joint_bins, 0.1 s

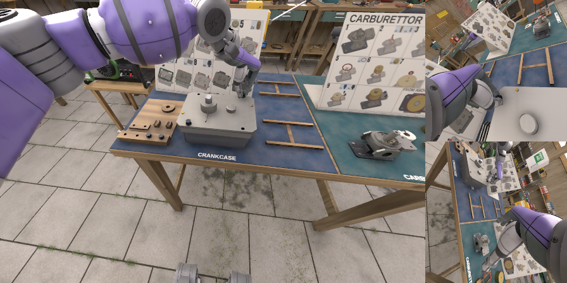R joints 80 138 -32 129 -47 45 137, 348 -386 242, 27 -32 -91, 76 65 0, 96, tips 15 -12 123, 21 106 124, 4 106 125, -13 107 122. L joints 128 25 -88 86 88 -55 9, 597 -34 105, 3 -3 -100, -60 80 -5, 1, tips 16 -35 124, 16 -58 126, 7 -44 64, -10 -42 56. Torso joints 344. Base. Camera 185 10 355, 63 8 -77, 13 -99 0

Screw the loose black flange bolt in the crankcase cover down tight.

128 128 128 128 128 128 128 255 128 128 128 128 128 128 128 128 128 128 128 128 122 120 139 106 150 110 74 0 128 128 128 128 128 128 128 128 128 128 128 128 128 128 128 128
